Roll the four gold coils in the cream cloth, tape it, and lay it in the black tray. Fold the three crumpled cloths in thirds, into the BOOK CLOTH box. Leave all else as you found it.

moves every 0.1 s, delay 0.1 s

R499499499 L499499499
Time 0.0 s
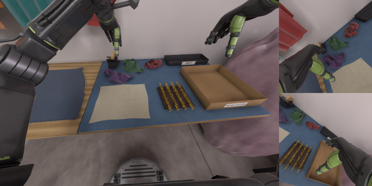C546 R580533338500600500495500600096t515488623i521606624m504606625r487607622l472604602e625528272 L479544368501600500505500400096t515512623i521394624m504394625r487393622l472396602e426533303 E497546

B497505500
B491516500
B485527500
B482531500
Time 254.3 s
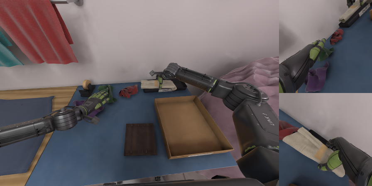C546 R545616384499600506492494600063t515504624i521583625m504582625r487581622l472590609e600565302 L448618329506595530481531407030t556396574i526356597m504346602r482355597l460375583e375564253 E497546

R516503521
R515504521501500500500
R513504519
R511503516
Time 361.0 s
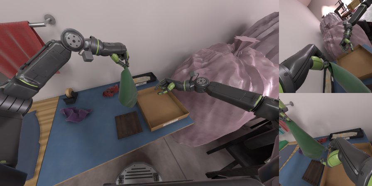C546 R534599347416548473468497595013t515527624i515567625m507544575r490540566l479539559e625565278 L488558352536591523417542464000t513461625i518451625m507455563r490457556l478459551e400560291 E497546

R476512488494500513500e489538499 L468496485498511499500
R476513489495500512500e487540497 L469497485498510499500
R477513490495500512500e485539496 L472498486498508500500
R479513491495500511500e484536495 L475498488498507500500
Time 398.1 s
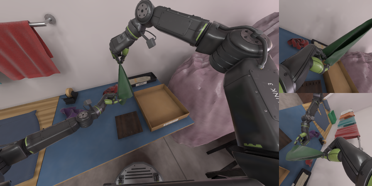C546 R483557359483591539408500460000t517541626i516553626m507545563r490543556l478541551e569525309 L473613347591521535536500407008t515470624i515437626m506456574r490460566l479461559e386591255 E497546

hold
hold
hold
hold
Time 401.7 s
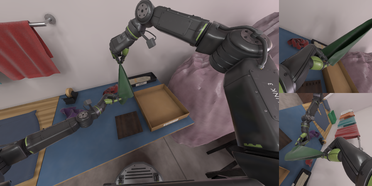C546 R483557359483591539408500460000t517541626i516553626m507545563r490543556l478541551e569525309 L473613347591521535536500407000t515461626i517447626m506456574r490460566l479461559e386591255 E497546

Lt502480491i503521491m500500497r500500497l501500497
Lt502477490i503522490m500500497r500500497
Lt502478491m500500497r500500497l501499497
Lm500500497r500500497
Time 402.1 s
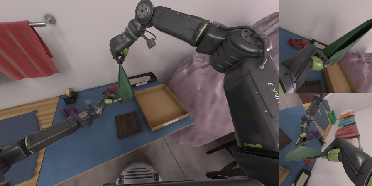C546 R483557359483591539408500460000t517541626i516553626m507545563r490543556l478541551e569525309 L473613347591521535536500407000t515460625i518449626m506456571r490460563l479461557e386591255 E497546

Lm500500497r500500497l500500498
Lm500500497r500500497l500500498
Lm500500497l500500498
Lm500500497r500499497l500499498
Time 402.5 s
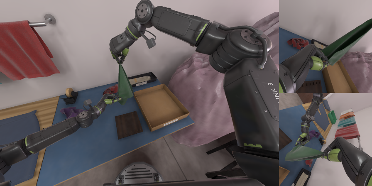C546 R483557359483591539408500460000t517541626i516553626m507545563r490543556l478541551e569525309 L473613347591521535536500407000t515459625i518449626m506456568r490460560l479460554e386591255 E497546

Lm500500497l500499498
hold
Lm500499498r499499499l500499499
Ll500499499
Lr500499499
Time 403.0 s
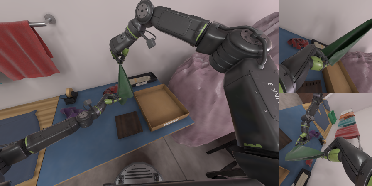C546 R483557359483591539408500460000t517541626i516553626m507545563r490543556l478541551e569525309 L473613347591521535536500407000t515459625i518449626m506455563r490458557l478458551e386591255 E497546

Lr500499499
hold
Lr500499499
Le499495504
Le497489508
Le496486510
Le497485511
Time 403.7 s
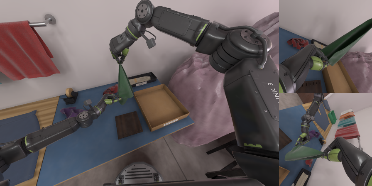C546 R483557359483591539408500460000t517541626i516553626m507545563r490543556l478541551e569525309 L473613347591521535536500407000t515459625i518449626m506455563r490457556l478458551e385589256 E497546

Le497484512
Le498484512
Le499484512
Le499483512
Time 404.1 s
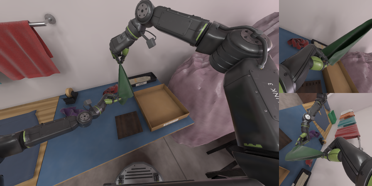C546 R483557359483591539408500460000t517541626i516553626m507545563r490543556l478541551e569525308 L473613347591521535536500407000t515459625i518449626m506455563r490457556l478458551e384582261 E497546

Le500483513
Le501483514
L501498499e502482514
Le503482514
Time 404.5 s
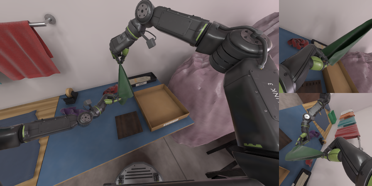C546 R483557359483591539408500460000t517541626i516553626m507545563r490543556l478541551e569525308 L473613347591521535536500407000t515459625i518449626m506455563r490457556l478458551e384575266 E497546

Le504481515
Le505482515
R502499499 Le505485513
R503498499 L501498500500501501500
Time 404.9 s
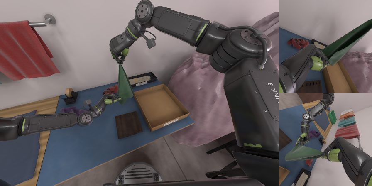C546 R483557359483591539408500460000t517541626i516553626m507545563r490543556l478541551e569525308 L473613347592520535535500407000t515459625i518449626m506455563r490457556l478458551e385567272 E497546

R505498500500501500500 L501497500500502502500
R507497501499503501500 L501495500500502502500
R510497502499505501500e507497498 L502493500500504503500
R513497503499506502500e509496498 L503492501500506504500
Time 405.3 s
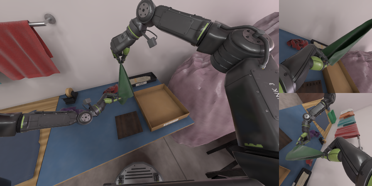C546 R484556360484591539408499462000t517541626i516553626m507545563r490543556l478541551e571525308 L473612347592522533534501406000t515459625i518449626m506455563r490457556l478458551e385564273 E497546

R514496504499507502500 L503490503499507504500
R517497505498508502500 L503489503499508505500
R519496506498509503500 L503487503499509506500
R521497507498510503500 L504485504499510507500
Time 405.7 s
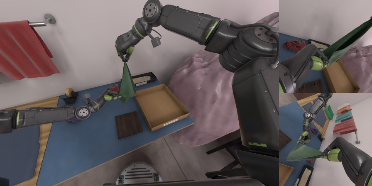C546 R490555362485591538404496472000t517541626i516553626m507545563r490543556l478541551e576524307 L474608348593528523524502403000t515459624i518449626m506455563r490457556l478458551e385560273 E497546

R521497507498510503500 L505484504499510507500
R521497507497511503500 L506484504499511507500
R519498506498510503500e513498495 L507486503499510506500
R515498505498508503500e510497496 L505489502499507505500
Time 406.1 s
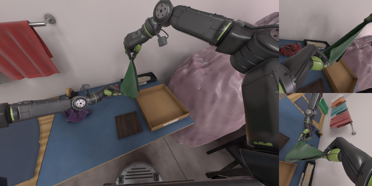C546 R498555365487592537401491487000t516541626i516553626m507545563r490543556l478541551e583524305 L476603350592538508508502400000t515459624i518449626m506455563r490457556l478458551e384558272 E497546

R512498503498506502500 L502491502500506505500e502525496
R513499504499507502500 L503490503500506505500e504517501
R516500505499508502500 L505489503499508505500e506508507
R519499506498510503500 L508485504500508507500e507497512
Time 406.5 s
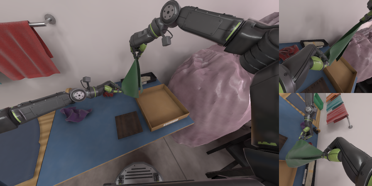C546 R504555368488592536401487499000t516541626i516552626m507545563r490543556l478541551e588523303 L476600351589545499498501400000t514459624i518449626m506455563r490457556l478458551e384568270 E497546

R520500506497511503500 L509484503501504510500e506483514
R521500506498511503500 L508484502501498512500
R520502505498510503500 L508484501502495513500
R519502506498511503500t501526490 L508485501502495514500
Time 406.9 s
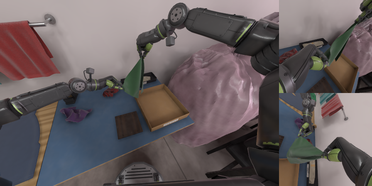C546 R512555370489593535403483515000t516541626i516552626m507545563r490543556l478541551e593523300 L479594352582557494492500400000t514459624i518449626m506455563r490457556l478458551e386561275 E497546

R519502506497511503500 L508486502502495514500
R518502506497510503500 L509486503502495514500
R519503506498511503500 L509486503503495514500
R518504506498511503500 L509486502503495513500e514482515
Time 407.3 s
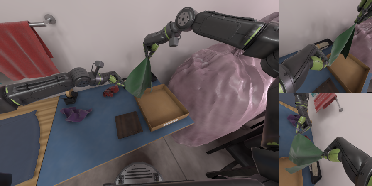C546 R520557373490594532407479530000t516541626i516552626m507545563r490543556l478541551e598523298 L481589354568573502500503400000t514459624i518449626m506455563r490457556l478458551e389553280 E497546

R518505505498511503500e506497494 L509487502502495513500e515481517
R518505505498511503500 L509487503502495514500
R518504505498511503500 L510487503502495514500
R517507506497511503500 L510488503502494514500
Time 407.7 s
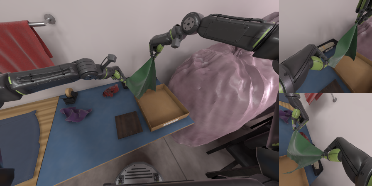C546 R528559376490595531414476546000t516541626i516552626m507545563r490543556l478541551e601522295 L484584356552585510507507400000t514459624i518449626m506455563r490457556l478458551e395545286 E497546

R516507506497510503500 L510489503502494514500
R517507505498511503500 L509489503502495513500
R517507504498511502500 L509489503503495513500
R515507504498511502500 L510489503503495514500
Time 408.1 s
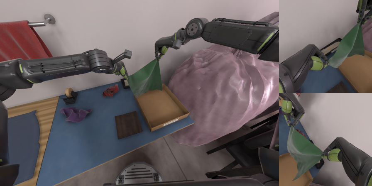C546 R535562379491595528424475560000t516541626i516552626m507545563r490543556l478541551e604522292 L488579358533593516513512402000t514458624i518449626m506455563r490457556l478458551e405538293 E497546

R515508504498511503500e501496498 L511489504502495514500
R515508504498510503500 L511490504502495513500
R514508504498510503500 L510490504502496512500
R512508504498509502500 L509491503502496511500
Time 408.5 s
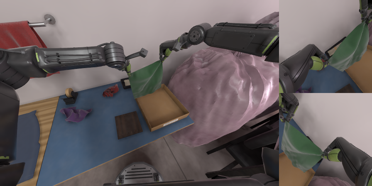C546 R542566381491596527436474572000t516541626i516552626m507545563r490543556l478541551e606521291 L492576360513597521517519403000t514458624i518449626m506455563r490457556l478458551e418531298 E497546

R510506503498508502500 L508492503501496510500
R508504502499507502500 L507493502501497508500e524489504
R506504501499505501500e501504501 L505495501502497507500
R503503500499504500500e501507503 L503495501502498505500
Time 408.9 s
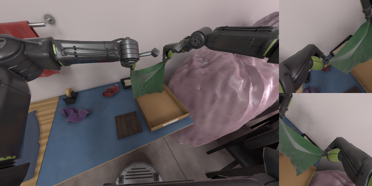C546 R547570383490596525446474580000t516541626i516552626m507545563r490543556l478541551e606520290 L495573362497597523520523405000t514458624i518449626m506455563r490457556l478458551e429526301 E497546

R502502500499503500500e500504502 L501497500501499503500
R500500499 L500498500500499502500
hold
hold
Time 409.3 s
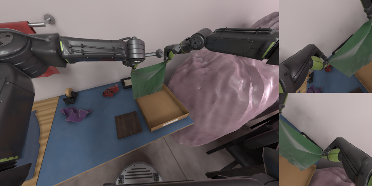C546 R548571384491597524450475583000t516541626i516552626m507545563r490543556l478541551e607522290 L496572363491597524520526406000t514458624i518449626m506455563r490457556l478458551e433524301 E497546

hold
hold
hold
R497498499 L498499498
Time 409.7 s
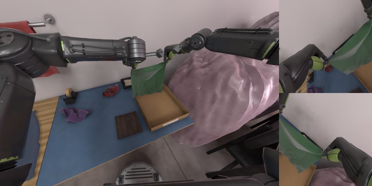C546 R548571383491597524450475583000t516541626i516552626m507545563r490543556l478541551e607522290 L496571363490597524521526406000t514458624i518449626m506455563r490457556l478458551e433524301 E497546

L497499498
hold
hold
hold
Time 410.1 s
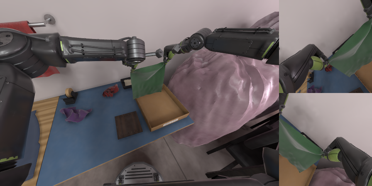C546 R548571384491597524450475583000t516541626i516552626m507545563r490543556l478541551e606521290 L496572363490597524521526406000t514458624i518449626m506455563r490457556l478458551e433524301 E497546

hold
hold
hold
hold
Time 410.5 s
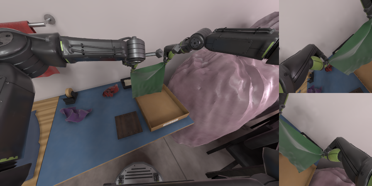C546 R548571384491597524450475583000t516541626i516552626m507545563r490543556l478541551e606521290 L496572363490597524521526406000t514458624i518449626m506455563r490457556l478458551e433524301 E497546

hold
hold
hold
hold
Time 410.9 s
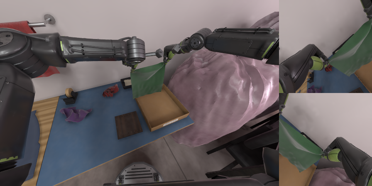C546 R548571384491597524450475583000t516541626i516552626m507545563r490543556l478541551e606521290 L496572363490597524521526406000t514458624i518449626m506455563r490457556l478458551e433524301 E497546

hold
hold
hold
hold
hold
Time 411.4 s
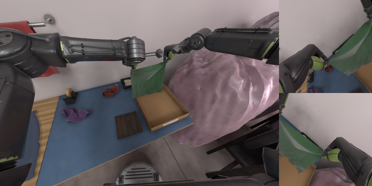C546 R548571384491597524450475583000t516541626i516552626m507545563r490543556l478541551e606521290 L496572363490597524521526406000t514458624i518449626m506455563r490457556l478458551e433524301 E497546

hold
hold
hold
hold
R501502501500501501500 L501496501
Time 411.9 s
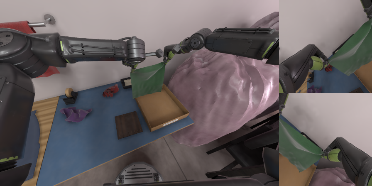C546 R548571384491597524450475583000t516541626i516552626m507545563r490543556l478541551e606521290 L496572363490597524521526406000t514458624i518449626m506455563r490457556l478458551e433524301 E497546

R505504504 L504494504
R510503508 L509496509
R513501512 L512499512
R514500514 L513501514
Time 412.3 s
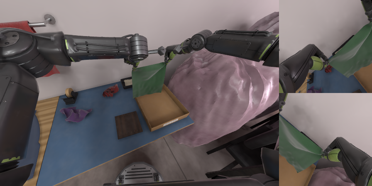C546 R551573387490597524451474583000t516541626i516552626m507545563r490543556l478541551e607524291 L499570366490597524521526406000t514458624i518449626m506455563r490457556l478458551e436524302 E497546

R513500514 L512501515
R510501514 L510501514
R508501514 L508501513
R507502513 L506501513501501499500
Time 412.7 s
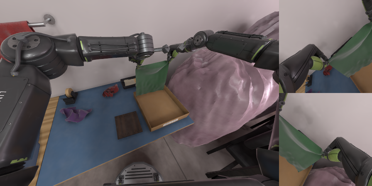C547 R557574393490597524451475583000t516541626i516552626m507545563r490543556l478541551e606529294 L504571373490597524521525405000t514458624i518449626m506455563r490457556l478458551e443526304 E497546

R506502513 L505502513
R504502512 L503502513
R502503512 L501503512
R500505513 L499505512
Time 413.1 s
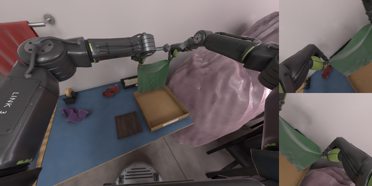C547 R560575400490597524451475583000t516541626i516552626m507545563r490543556l478541551e603533297 L506573379491597524520526405000t514458624i518449626m506455563r490457556l478458551e447529305 E497546

R498507514 L498507513e510506502
R497510514 L497510514
R497512514 L496511515
R497513512 L497514513
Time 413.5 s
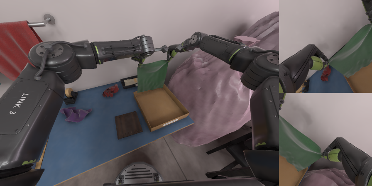C547 R560579406491597524451475583000t516541626i516552626m507545563r490543556l478541551e597538302 L506577385491597524520525405000t514458624i518449626m506455563r490457556l478458551e451532306 E497546

R497514509 L497514510
R498514505 L497515505
R498514502 L498515501
R498515499e494508504 L499515499
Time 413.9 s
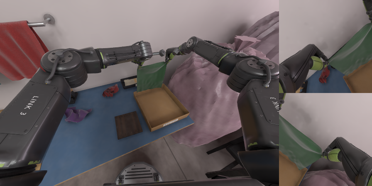C547 R559586411491597524451475583000t516541626i516552626m507545563r490543556l478541551e592543306 L505584390491597524520526405000t514458624i518449626m506455563r490457556l478458551e453537307 E497546

R499515498 L499515499
R499512498 L499512499e502513502
R499508498 L499508498e501513502
Le501508501
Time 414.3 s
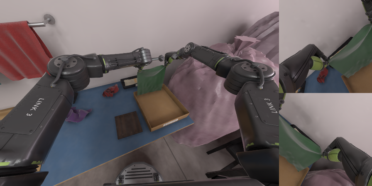C547 R559593411491597524451475583000t516541626i516552626m507545563r490543556l478541551e591546306 L505590390491597524520526405000t514458624i518449626m506455563r490457556l478458551e453541307 E497546

R498499497500500501500
hold
hold
L499499499
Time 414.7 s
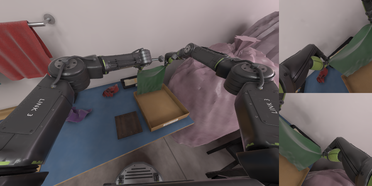C547 R559593411490596524451474583000t516541626i516552626m507545563r490543556l478541551e591547306 L505590390491597524520526405000t514458624i518449626m506455563r490457556l478458551e452542308 E497546

hold
hold
hold
R499498498
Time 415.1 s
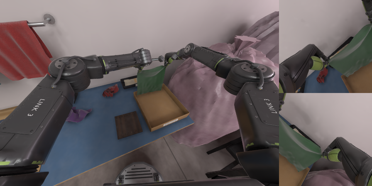C547 R559593411490597524451474583000t516541626i516552626m507545563r490543556l478541551e591547306 L505590390491597524520526405000t514458624i518449626m506455563r490457556l478458551e452543308 E497546

hold
hold
hold
hold
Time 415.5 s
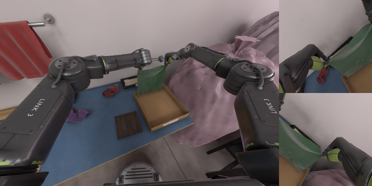C547 R559593411490597524451474583000t516541626i516552626m507545563r490543556l478541551e591547306 L505590390491597524520526405000t514458624i518449626m506455563r490457556l478458551e452543308 E497546

hold
hold
hold
hold
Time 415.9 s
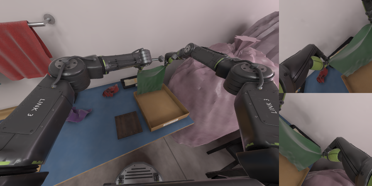C547 R559593411490597524451474583000t516541626i516552626m507545563r490543556l478541551e591547306 L505590390491597524520526405000t514458624i518449626m506455563r490457556l478458551e452543308 E497546

hold
hold
hold
hold
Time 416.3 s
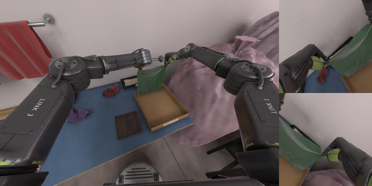C547 R559593411490597524451474583000t516541626i516552626m507545563r490543556l478541551e591547306 L505590390491597524520526405000t514458624i518449626m506455563r490457556l478458551e452543308 E497546

hold
R500500498500500499500 L498502498
R502502497 L499506497500500501500
R503506496 L499509495
R505508494 L501509493
